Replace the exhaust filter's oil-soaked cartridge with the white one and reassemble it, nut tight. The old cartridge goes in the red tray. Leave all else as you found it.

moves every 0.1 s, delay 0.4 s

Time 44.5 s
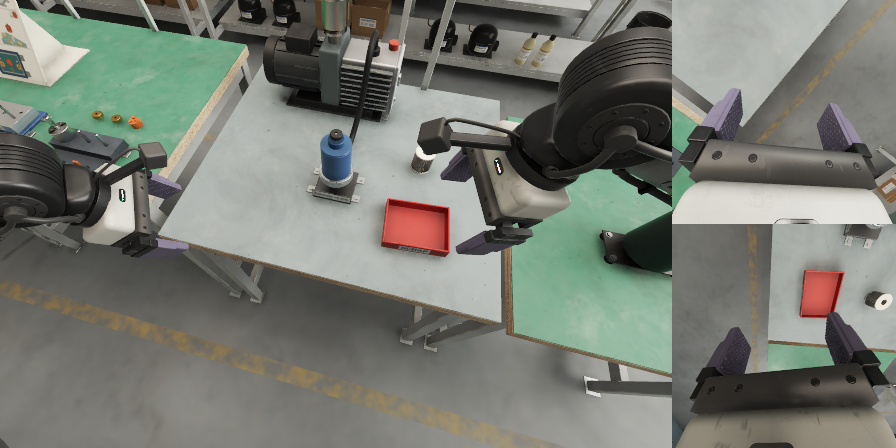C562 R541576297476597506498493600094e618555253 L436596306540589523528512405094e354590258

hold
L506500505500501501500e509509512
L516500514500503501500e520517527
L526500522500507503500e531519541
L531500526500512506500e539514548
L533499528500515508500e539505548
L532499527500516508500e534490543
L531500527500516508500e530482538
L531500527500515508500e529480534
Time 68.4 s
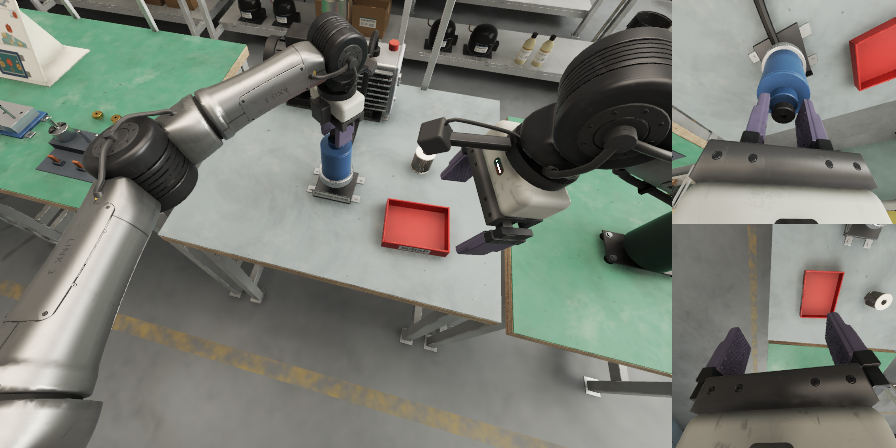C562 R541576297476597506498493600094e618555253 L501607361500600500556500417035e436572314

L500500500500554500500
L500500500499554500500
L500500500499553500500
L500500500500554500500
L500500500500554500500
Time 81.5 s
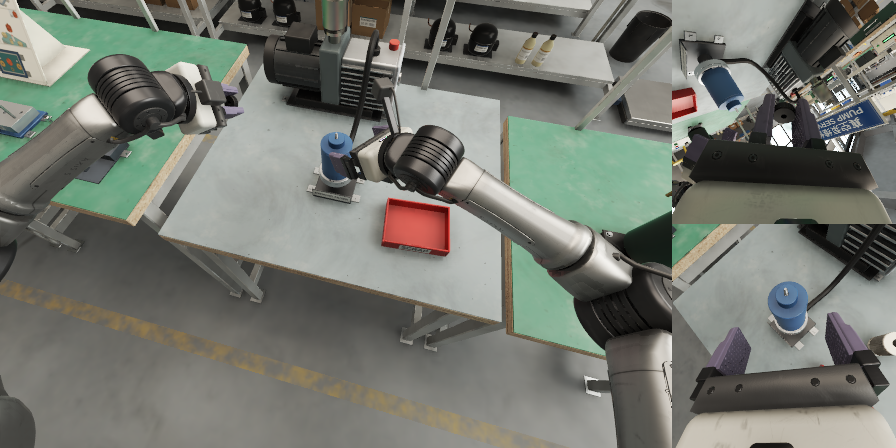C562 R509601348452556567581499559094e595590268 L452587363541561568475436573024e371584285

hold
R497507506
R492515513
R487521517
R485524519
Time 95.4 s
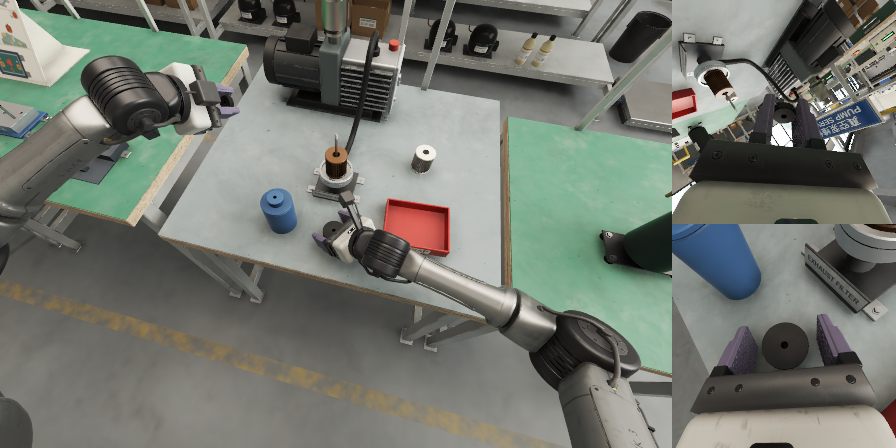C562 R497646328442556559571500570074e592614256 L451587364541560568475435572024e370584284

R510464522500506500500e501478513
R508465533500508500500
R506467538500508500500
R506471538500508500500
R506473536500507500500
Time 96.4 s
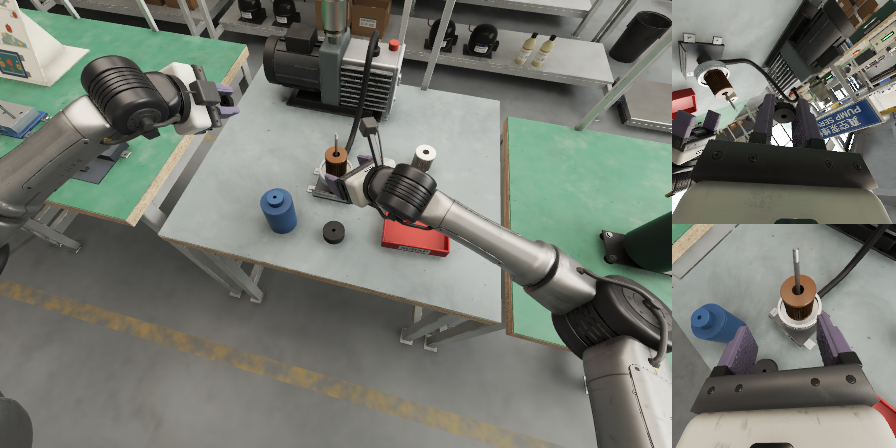C562 R506614347452556567582500558074e593596266 L451587363541560568475435572024e370584284

hold
hold
R496507506
R492515512
R487522517
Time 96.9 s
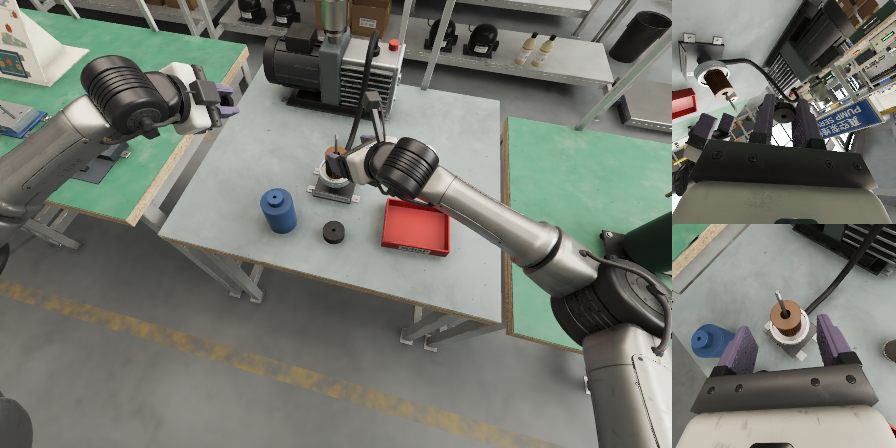C562 R507609353454556569583500555074e591592269 L451587363541560568475435572024e370584284

R486525519
R487523518
R490518514500501500500
R494512510
R496508506
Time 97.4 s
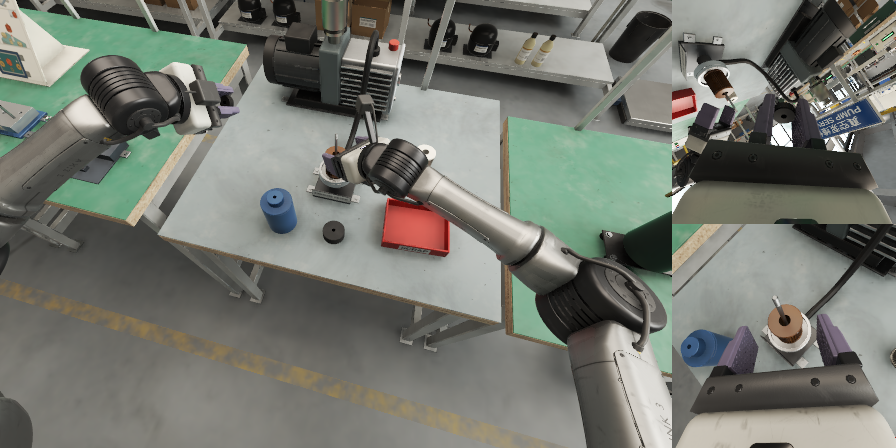C562 R504615357454556569583500555074e586594271 L451587364541560568475435572024e370584284

R498504503
hold
hold
R500499500500500500472
hold
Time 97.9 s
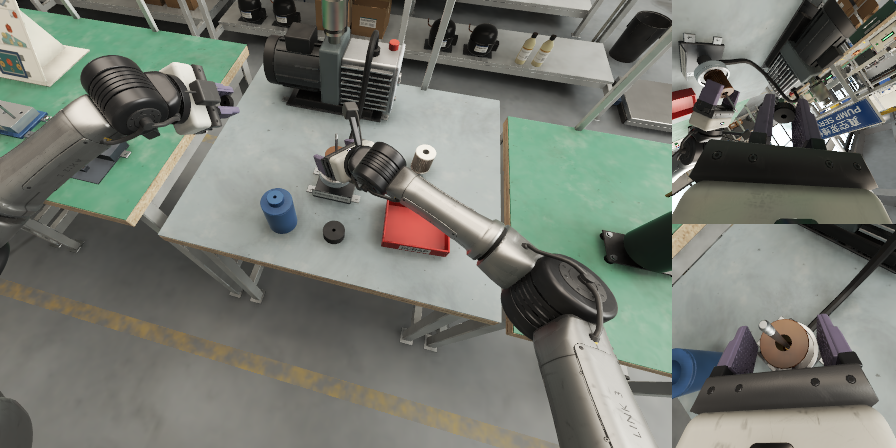C562 R499625365454556569584500555074e576597274 L451587364541560568475435572024e370584284

hold
R500500500
hold
hold
hold
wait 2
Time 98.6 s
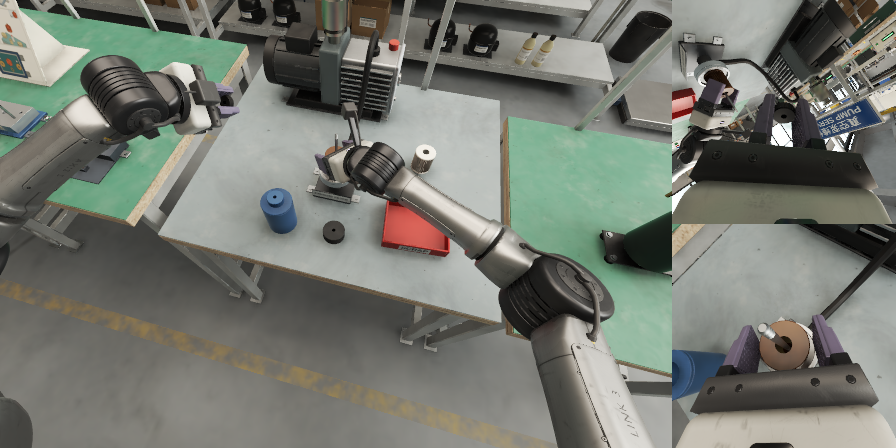C562 R499624365455556569584500555060e576597274 L451587363541560568475435572024e370584284

hold
R500490500
R500479500
R500464501
R500455500e506473507
R500449500
R500450500
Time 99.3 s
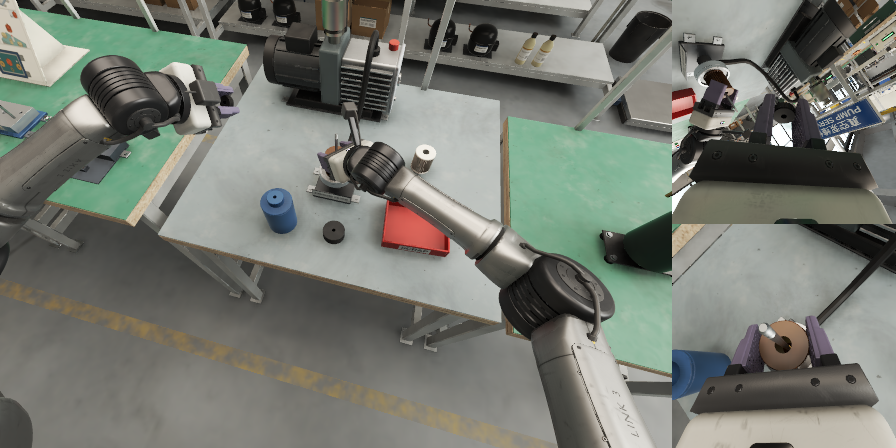C562 R499623365455556569584500555051e576597274 L451587363541560568475435572024e370584284

R500456499
R503465498
R513475492
R525483484500501500500
R536493476500502500500
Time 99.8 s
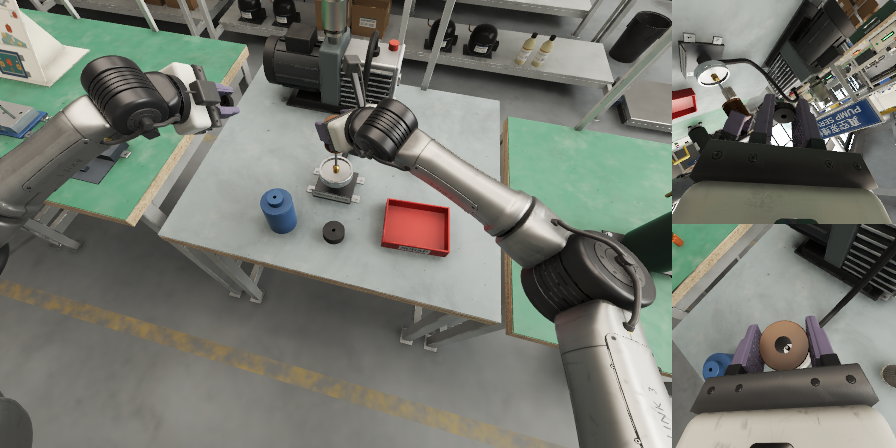C562 R499599365455556569584500555050e579583277 L451587364541560568475435572024e370584284

R541500472500503500500
R542509472500503500500e542506475
R541515472500503500500
R540521473499504500500
R538526474499504500500 L500500500
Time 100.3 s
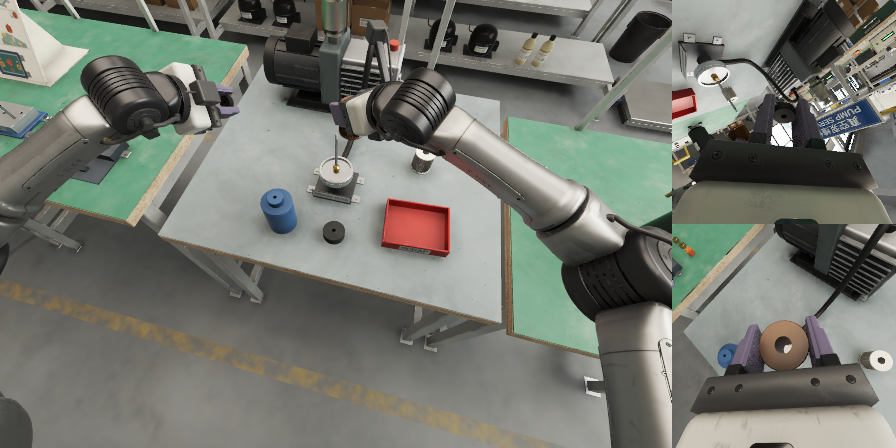C562 R509586358456556570585500553050e590578273 L451587364541560568475435572024e370584284

R536529476500503500500
R535531477500503500500
R533534478500504500500e524514467
R530537480500504500500
R523538484
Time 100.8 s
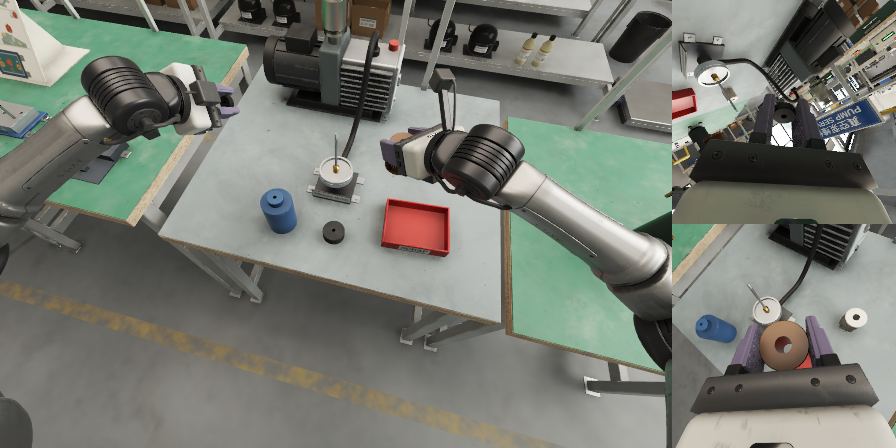C562 R531595342461556573588500547050e611585258 L451587363541560568475435572024e370584284

R515537490500501500500
R508531495
R503522499
R501511501
hold
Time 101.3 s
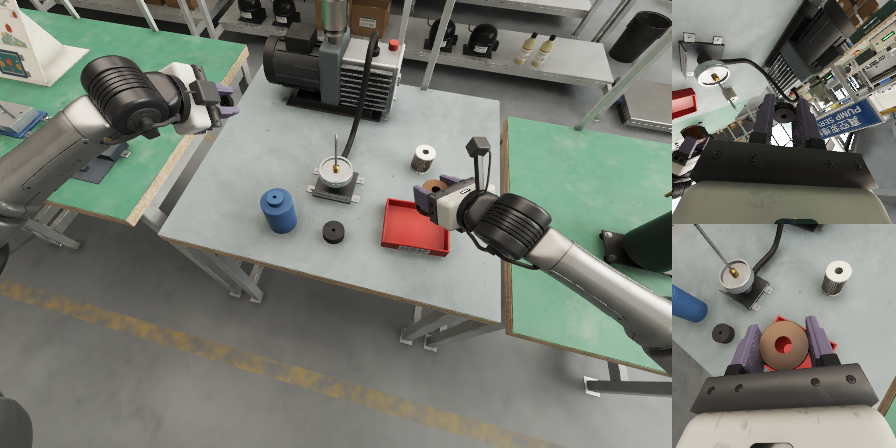C562 R548614331465556575591500542050e623594240 L451587363541560568475435572024e370584284

R500500500
hold
R499501500
R495510504e495503505
R491521507
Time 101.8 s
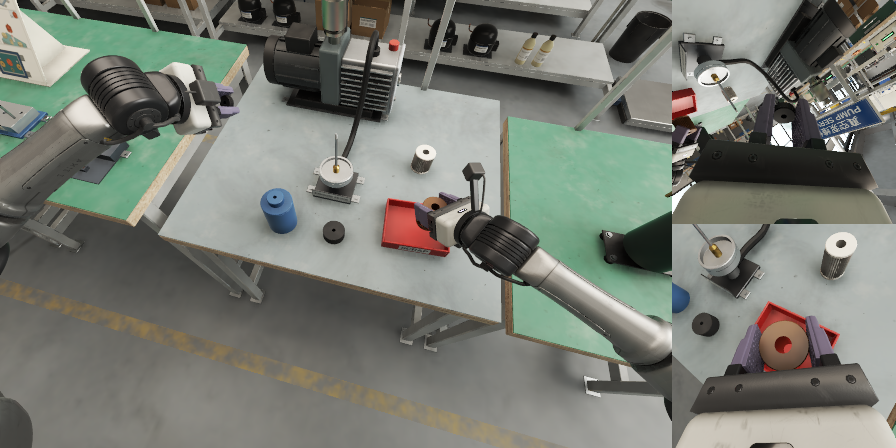C562 R550625330465556575591500542050e623599236 L451587364541560568475435572024e370584284

R492527505
R496527502
R500520500
R501513500
R501506500
hold
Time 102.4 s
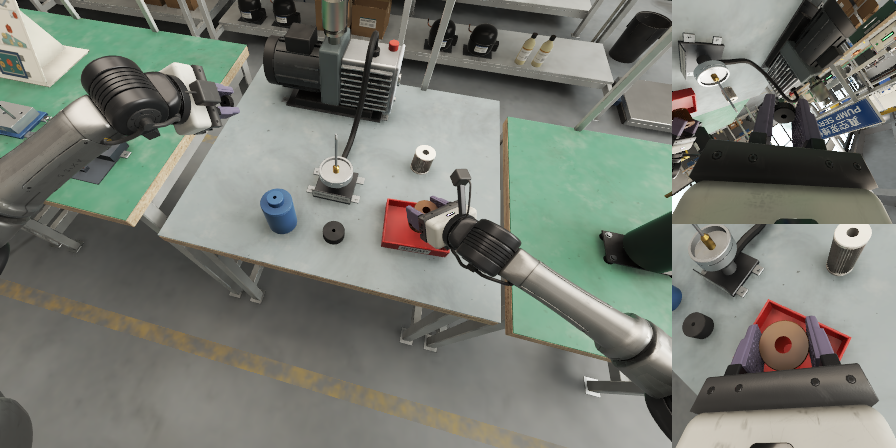C562 R547634332465556575591500542050e619605237 L451587364541560568475435572024e370584284

hold
hold
R500501500500500500524
hold
hold
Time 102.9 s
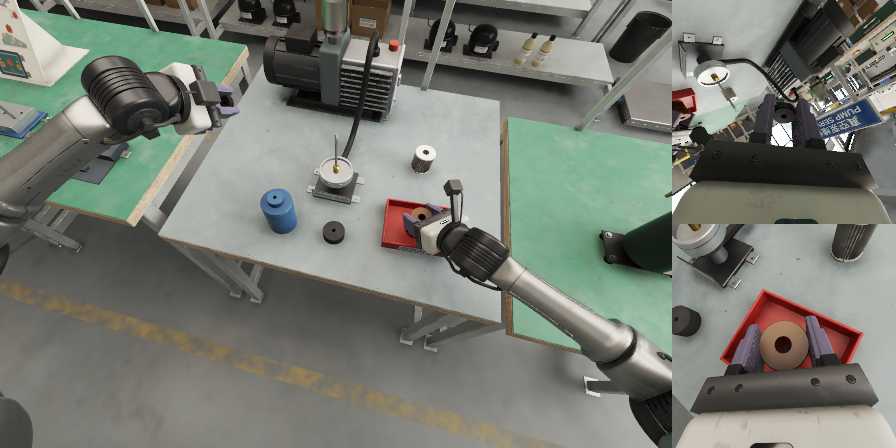C562 R547639332465556575591500542050e618607237 L451587364541560568475435572024e370584284

hold
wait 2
R501494497
R503484492e509489497
R506477491
R508475494
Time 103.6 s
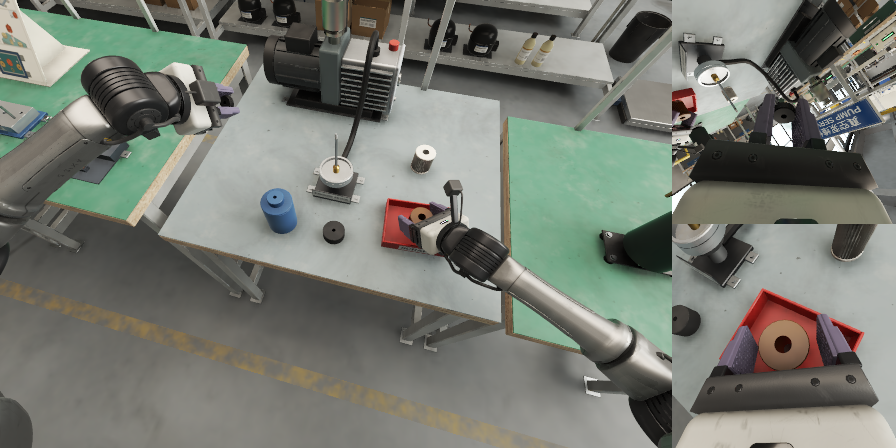C562 R547639332465556575591500542074e618607237 L451587364541560568475435572024e370584284

R509477504500502500500
R510483519500505500500
R512490533501507500500
R512495542502509500500e485499522
R513498547502511501500e481501524
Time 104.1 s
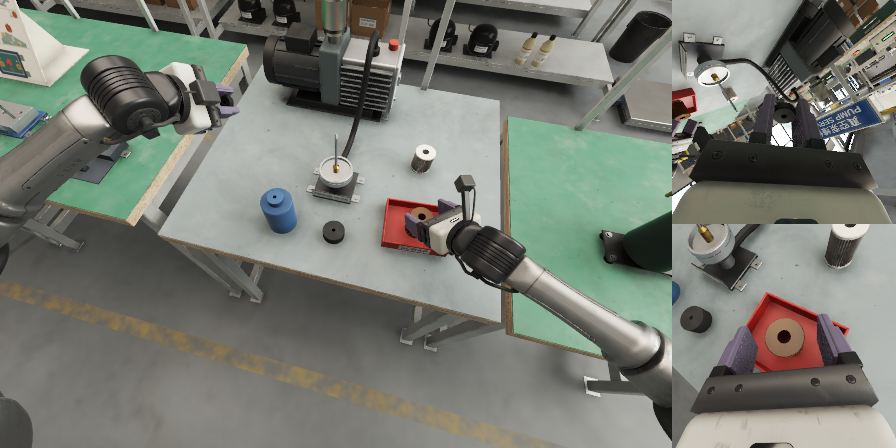C562 R549630329465556575591500542074e622601235 L451587364541560568475435572024e370584284

R513500548502511501500e478503525
R512500545502510500500e477503524
R511500541502510500500e477501523
R509500534502508500500
R506500525502504500500
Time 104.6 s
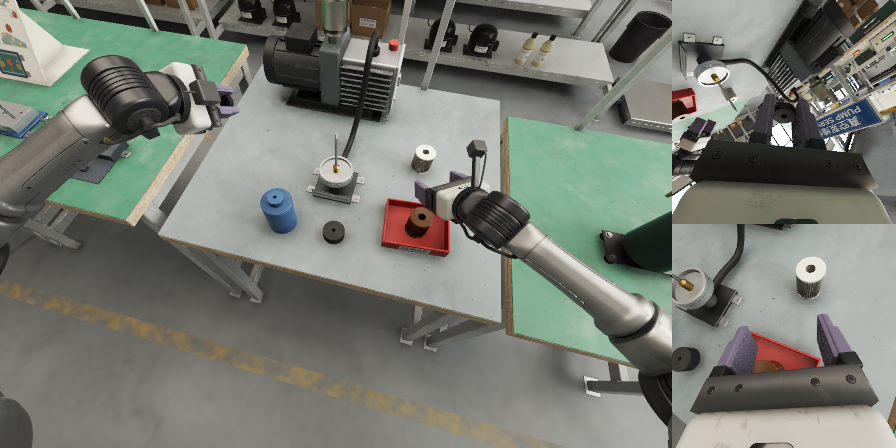C562 R556625347476554580596500528074e616600244 L451587364541560568475435572024e370584284

R504500515501502500500
hold
hold
hold
hold
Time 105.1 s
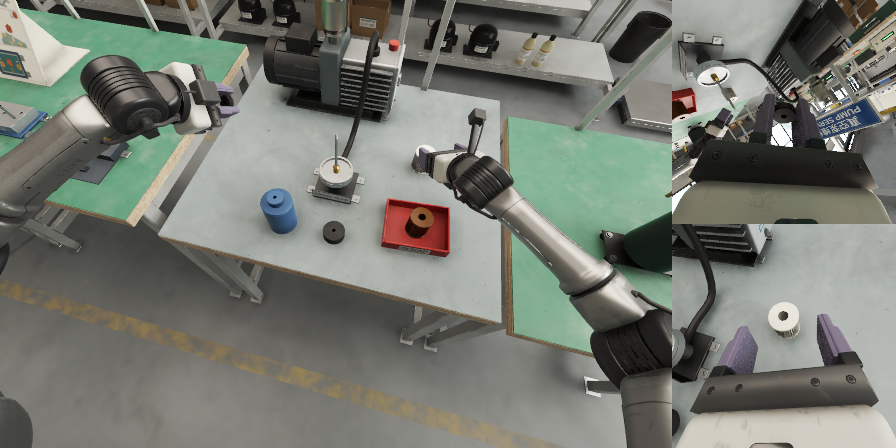C562 R561625367488552585599500514074e606600256 L451587364541560568475435572024e370584284

R497508505
R494516510
R491522516
R492524519
R495522518
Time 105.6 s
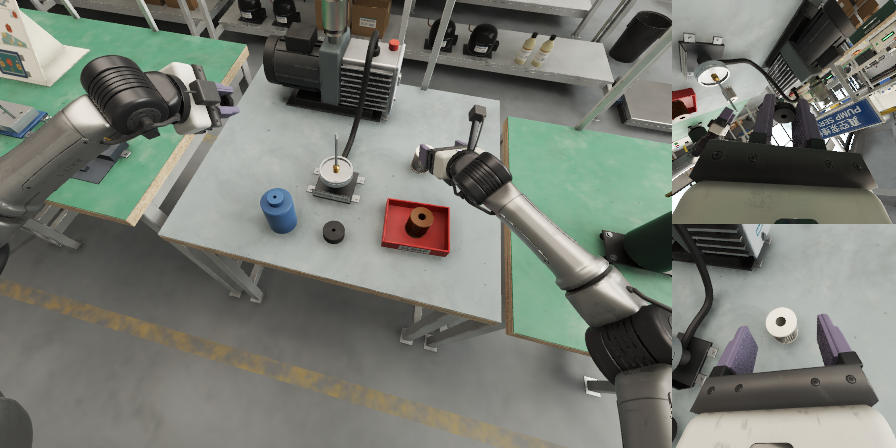C562 R562625368489552585599500513074e605600256 L451587364541560568475435572024e370584284

R497517515
R499511511
R499507508
hold
R500501501
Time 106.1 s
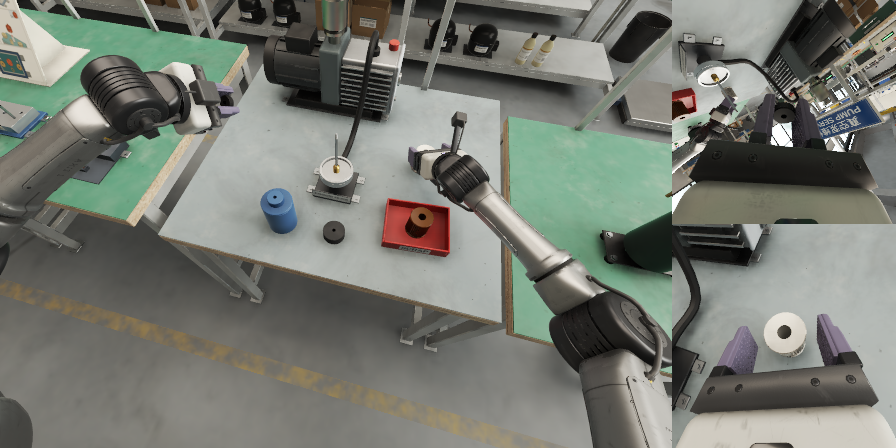C562 R559636377489552585599500513074e594603262 L451587364541560568475435572024e370584284

hold
R500500500500500500473
hold
hold
hold
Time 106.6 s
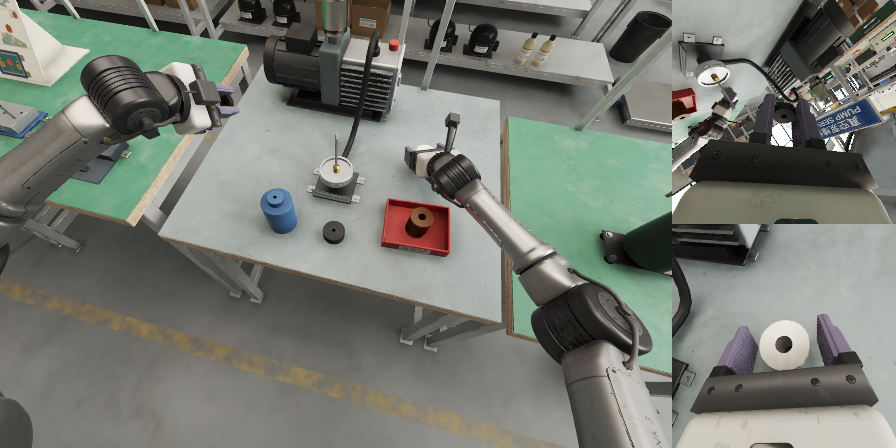C562 R558640380489551585599500513074e590604265 L451587364541560568475435572024e370584284

hold
hold
hold
hold
R500490500
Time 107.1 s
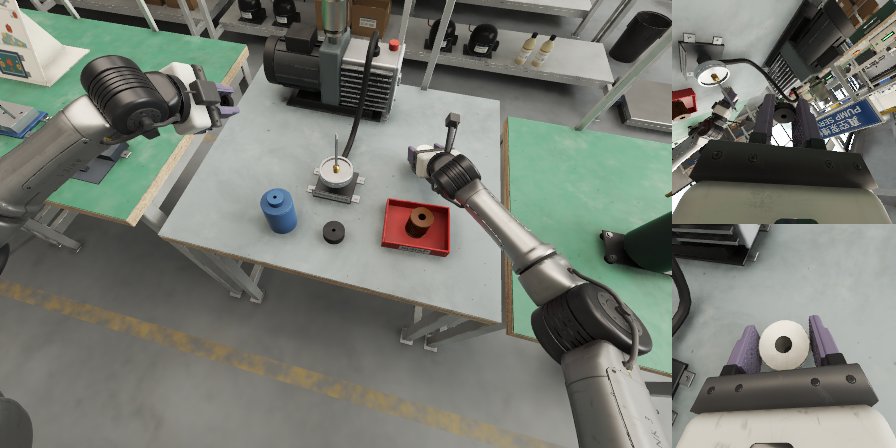C562 R558640380489551585599500513053e590604265 L451587364541560568475435572024e370584284

R499477499
R492464498500498500500e512481503
R484456496500495500500
R476453494500492500500
R470454493500491500500
R467456492500490500500
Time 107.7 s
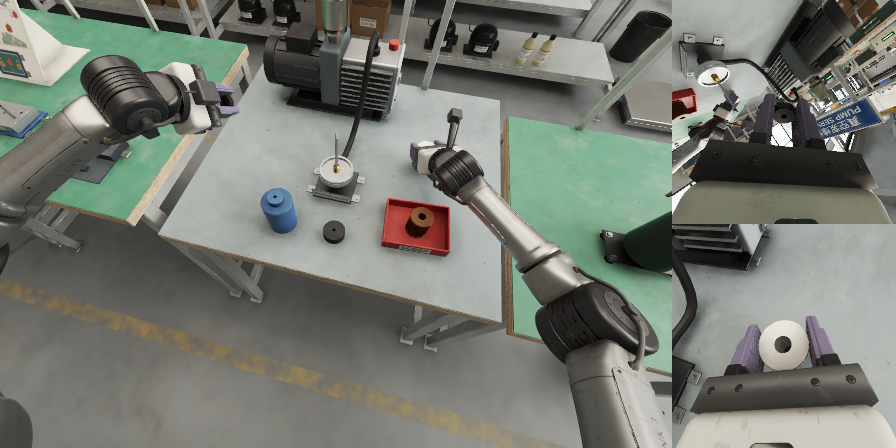C562 R558635380489551585599500513051e591602265 L451587364541560568475435572024e370584284

R465457491500490500500
R465458491500490500500
R463460491500490500500
R459464489500490500500e491478510
R455470488500490500500
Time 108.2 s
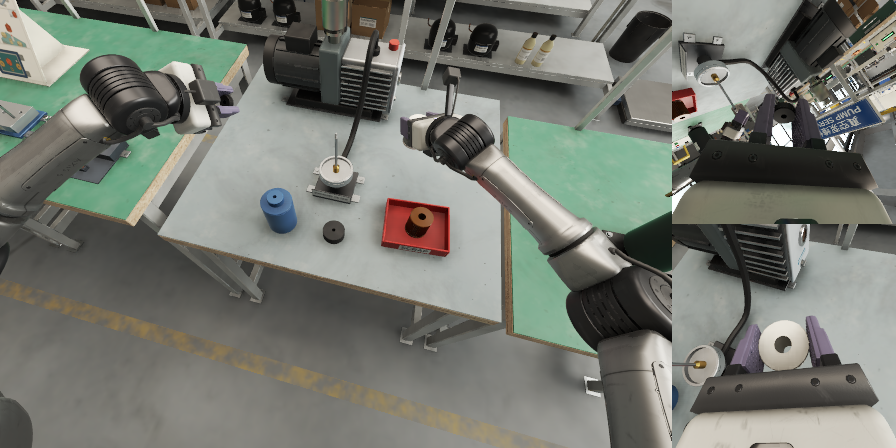C562 R544610377477551583596500527051e595590268 L451587364541560568475435572024e370584284

R451480487500490501500
R450490487499490500500
R452499487500492500500
R460506489500495500500
R474512493
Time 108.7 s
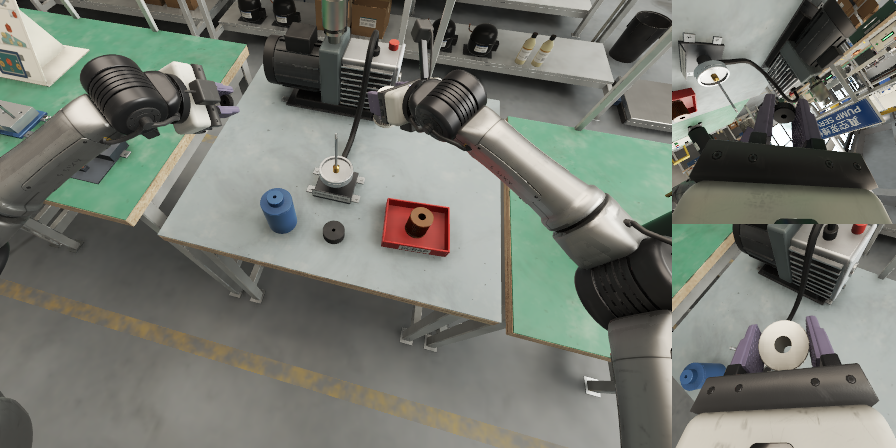C562 R522589371462551577590499545051e591578273 L451587364541560568475435572024e370584284

R488513497
R497508499
hold
R500500500
R500500500
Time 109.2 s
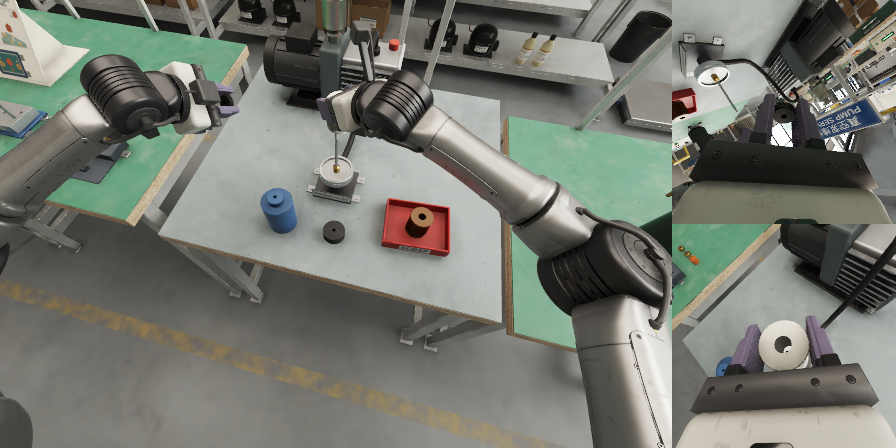C562 R500590365453552571583500555051e580579277 L451587364541560568475435572024e370584284

R500502500
R500512500
R500525500
R500533500
R500536500e499518495
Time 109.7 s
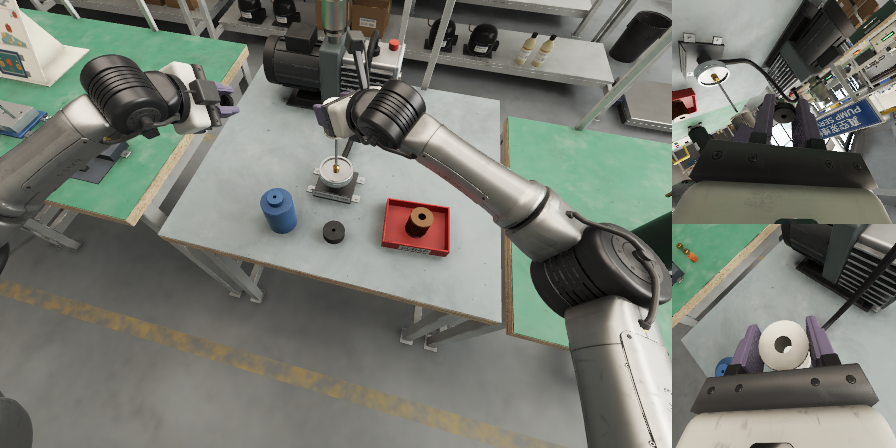C562 R499592365453552571584500555051e580581277 L451587364541560568475435572024e370584284

R500538500e498518495
R500537500e497519495
R500531499e497517495
R500524500e497513496
R500517500e498509497
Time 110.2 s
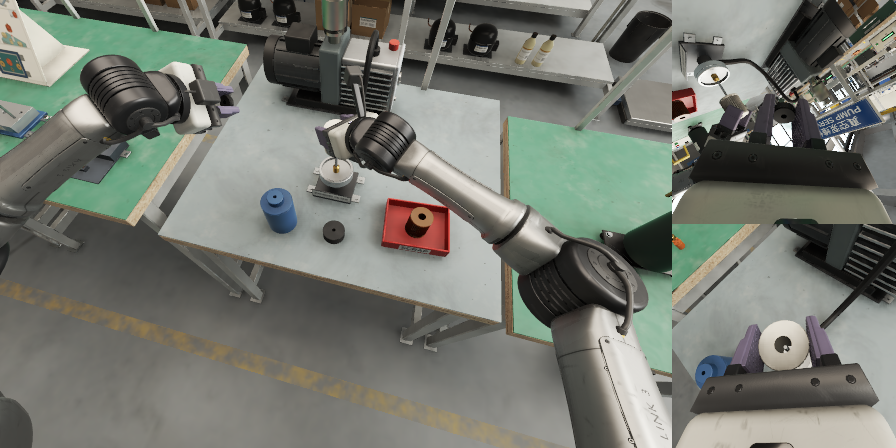C562 R499607365453552571583500555051e579588276 L451587364541560568475435572024e370584284

R500512500e499506498
R501511500
R500510500
R500506500
hold
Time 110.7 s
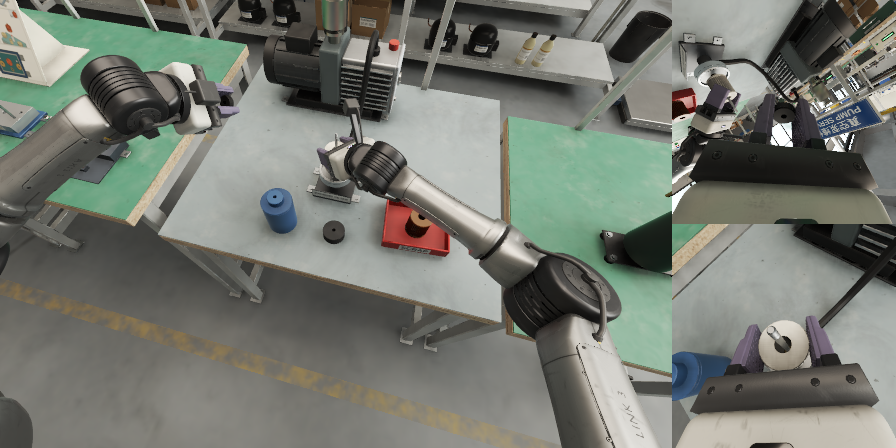C562 R499621365453552571583500555051e578596274 L451587364541560568475435572024e370584284

hold
R500501500500500500523
hold
hold
hold
hold
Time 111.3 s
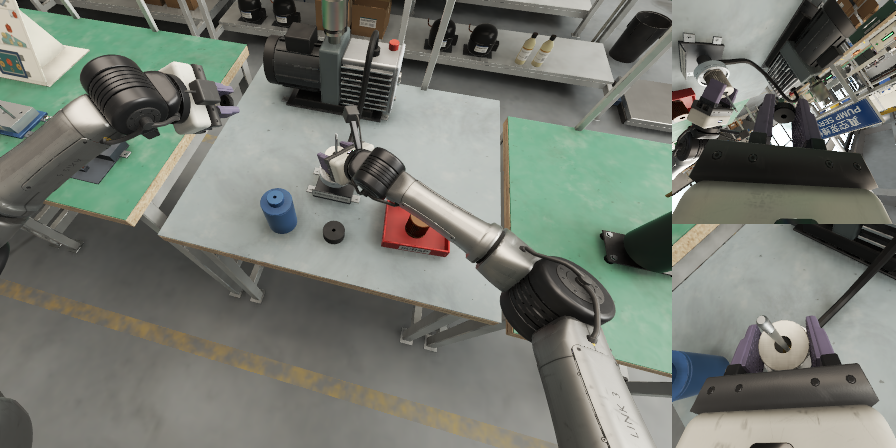C562 R499625365453552572584500555051e577598273 L451587364541560568475435572024e370584284

hold
R504495495
R510487486
R516481476
R519477469500498500500
